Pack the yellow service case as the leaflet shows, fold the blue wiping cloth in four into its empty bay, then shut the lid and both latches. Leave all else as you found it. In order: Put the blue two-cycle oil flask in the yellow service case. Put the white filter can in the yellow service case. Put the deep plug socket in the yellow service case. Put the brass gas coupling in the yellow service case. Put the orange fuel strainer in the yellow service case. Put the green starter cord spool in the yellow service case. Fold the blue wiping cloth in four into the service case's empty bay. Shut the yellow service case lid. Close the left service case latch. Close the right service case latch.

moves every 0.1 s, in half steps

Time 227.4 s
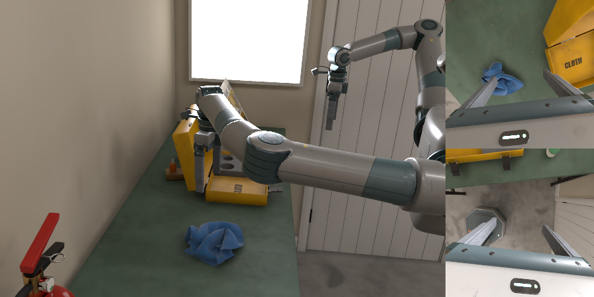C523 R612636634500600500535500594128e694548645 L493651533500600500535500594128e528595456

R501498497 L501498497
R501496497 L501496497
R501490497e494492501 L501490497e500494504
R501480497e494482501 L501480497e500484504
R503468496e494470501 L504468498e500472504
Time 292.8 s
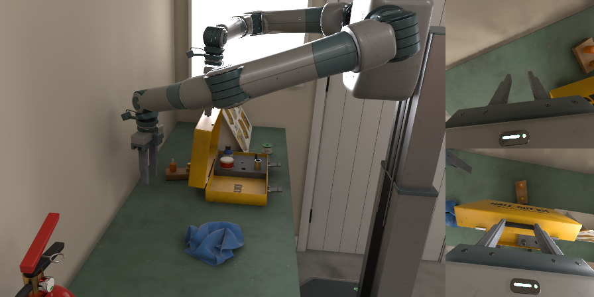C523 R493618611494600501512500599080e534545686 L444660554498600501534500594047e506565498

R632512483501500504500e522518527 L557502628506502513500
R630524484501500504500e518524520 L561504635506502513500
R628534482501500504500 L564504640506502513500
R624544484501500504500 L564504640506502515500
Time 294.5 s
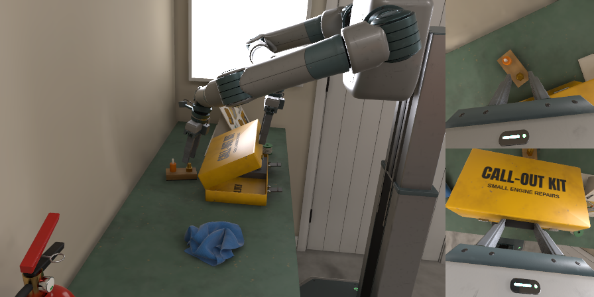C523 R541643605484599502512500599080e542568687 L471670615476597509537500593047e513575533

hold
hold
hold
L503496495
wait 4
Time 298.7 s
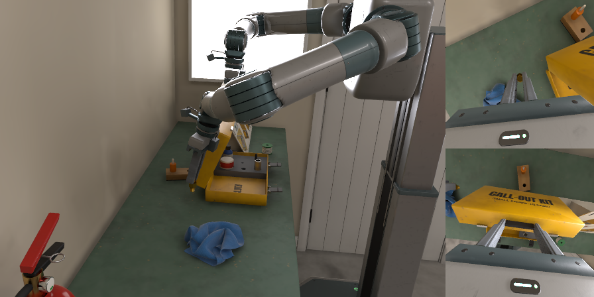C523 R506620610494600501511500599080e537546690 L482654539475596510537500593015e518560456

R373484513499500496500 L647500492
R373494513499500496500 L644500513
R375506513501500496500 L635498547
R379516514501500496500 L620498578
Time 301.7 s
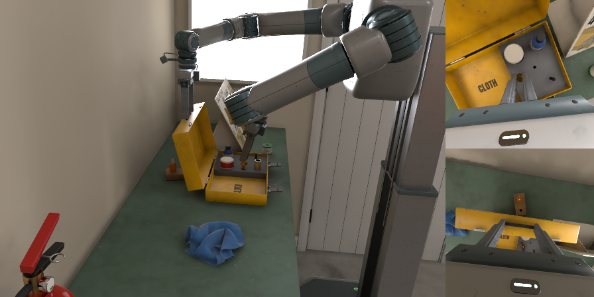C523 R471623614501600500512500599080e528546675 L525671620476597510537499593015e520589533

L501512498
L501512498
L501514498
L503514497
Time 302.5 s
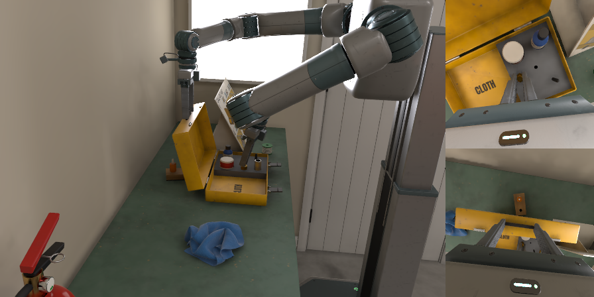C523 R471623614501600500512500599080e528546675 L525675619476597510537500593015e521591533

R503498497500500500500 L501498498
hold
R501498498
hold
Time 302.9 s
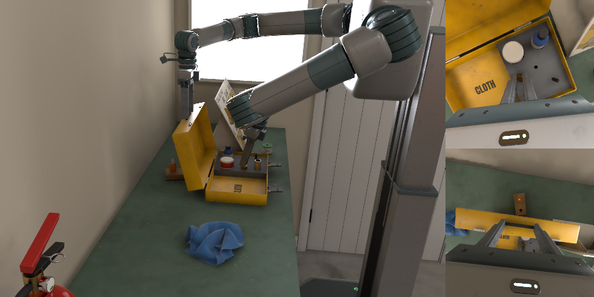C523 R471623614501600500512500599080e528546675 L525675619476597510537500593015e521591533

hold
hold
L501498498500500500510
R501496496 L501492498500498500507
L501462498
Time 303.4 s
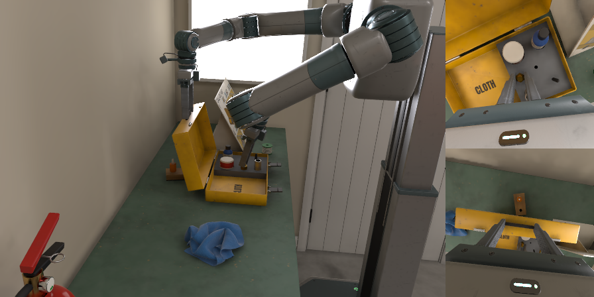C523 R471623614501600500512500599080e528546675 L525675619477597510537500593022e521591533

L503430495
L498408476
L495410450500502500507
L485434413
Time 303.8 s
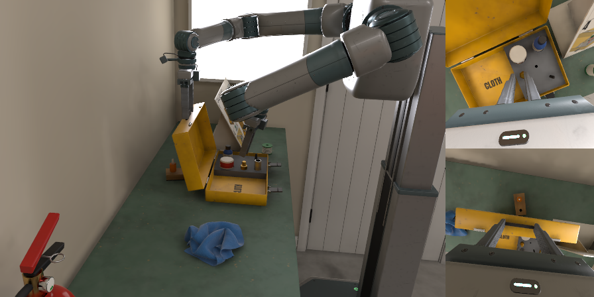C523 R471623614501600500512500599080e528546675 L524662615476597510537499593029e517585530

L481464383498502501510e469478390
L478486363
L478496357498502501505
L478498355
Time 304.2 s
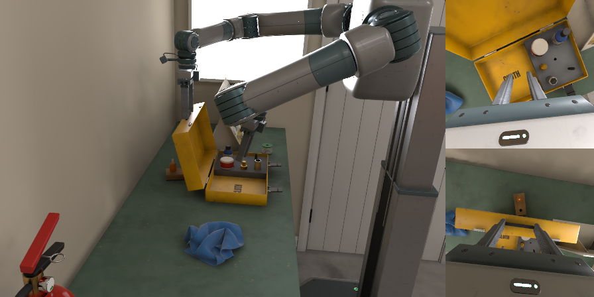C523 R471623614501600500512500599080e528547675 L521659595476597510538500592039e512581511

L478498355500502500504
L478498355
L476498355500500500505
L476500355
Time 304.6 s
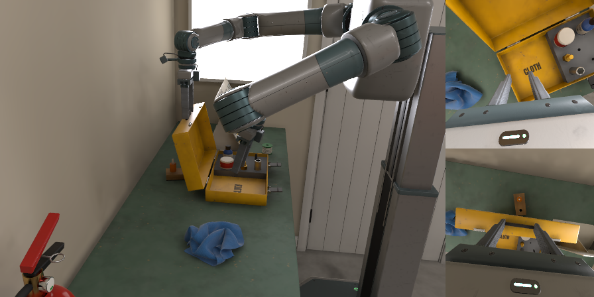C523 R471623614501600500512500599080e528547675 L517659572476597511539500592048e512577487

R505496497501500502500 L476500357500502500505
R525488493 L469498359
R553480490501500504500 L458498364498502501503
R588472487501500504500 L435498379
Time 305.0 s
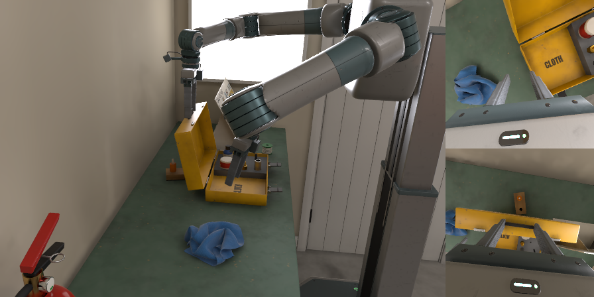C523 R474622613499600500512500599080e530546677 L511659549476597511540500592056e517571464

R611472483501500504500 L413498399498502501500
R626478483501500504500e526492543 L388498429
R632488481501500504500e525496539 L371498458500502500500
R634500481501500504500e524502535 L360498486500502500500
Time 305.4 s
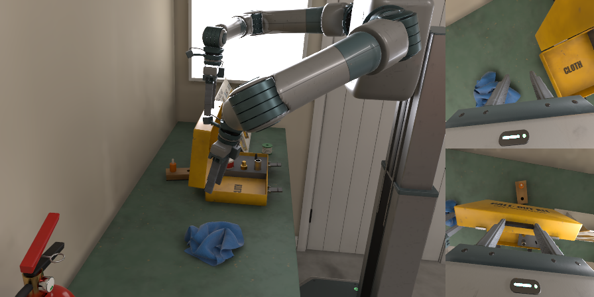C523 R493618611494600501512500599080e534545685 L493659538476597510541500591056e521564453

R634512481501500504500 L358498503500502500500
R632524481501500504500 L358496519
R625532481501500504500 L364496534501502502500
R591526486 L374496556501502502500
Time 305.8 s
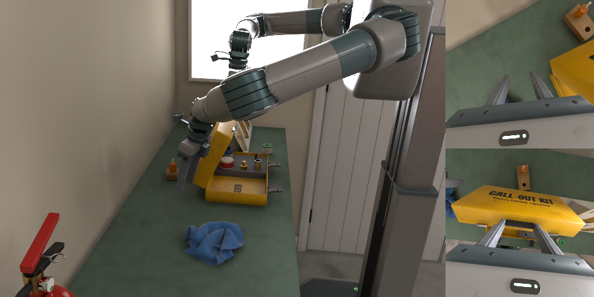C523 R513622609491600501512500599080e538547690 L470659542477597511542500591056e516560460

R553516490 L391498581501504502500
L416498605
L444498623
L470496636
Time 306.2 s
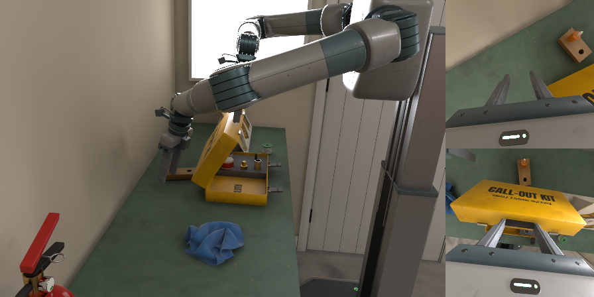C523 R517623608491600501512500599080e538549690 L456659558477597511543500590056e509561478

L488496642
L497496644
R511502495 L501498643
R539518492501500502500 L503498644
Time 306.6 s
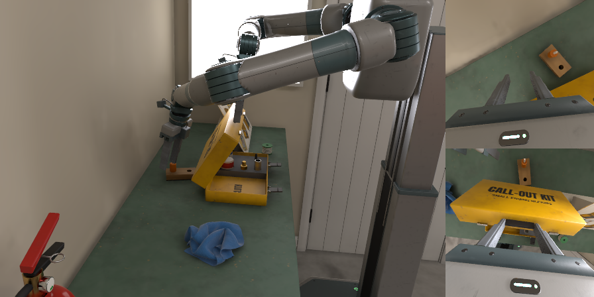C523 R517623608491600501512500599080e538550690 L455659581477597511543500590056e506564499

R567534488 L503498644501502502500
R565534489501498502500 L503498644
L502500638
L502516615
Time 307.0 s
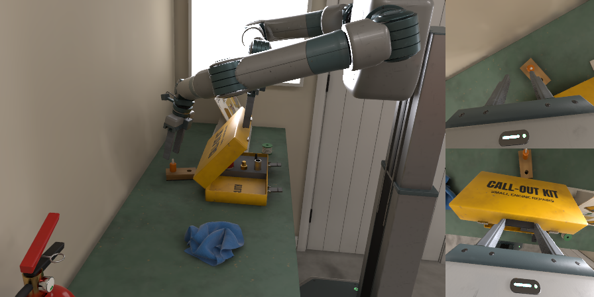C523 R526628607489599501512500599080e539554690 L455660604477597511544500590056e507566522

L502532584
L502532547
hold
R503500495500500500500
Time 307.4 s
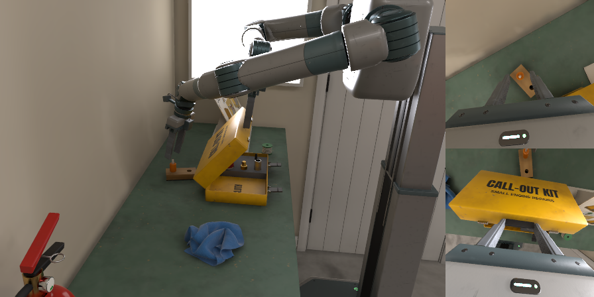C523 R526628607489599501512500599080e539554690 L455664613477597511544501590056e511569536

hold
hold
hold
L501516498500500500487
L501536496500500500486
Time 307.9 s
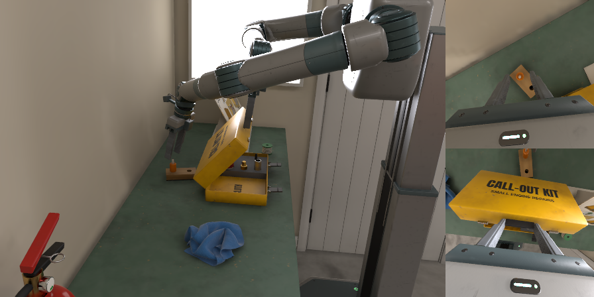C523 R526628607489599501512500599080e539555690 L455665613476596511544500590045e512570536

L503552495
L503556495
L501554498
L503552497
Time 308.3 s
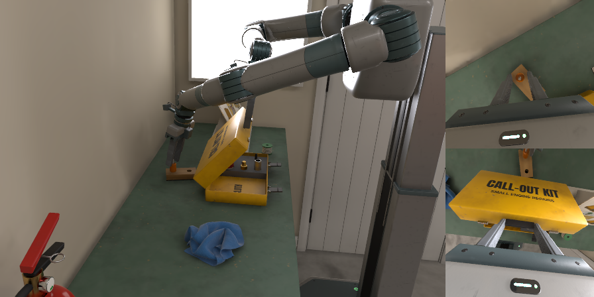C523 R526628607489599501512500599080e539555690 L455674613477597511544500590042e515575540

L501536498
L503520495500500500497
L501504496500500500497
L503498497500500500481
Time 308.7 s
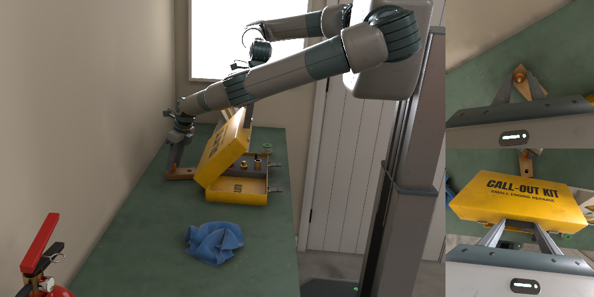C523 R526628607489599501512500599080e539555690 L455679613477597511544500590039e518578543

hold
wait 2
L503498497500500500494
hold
hold
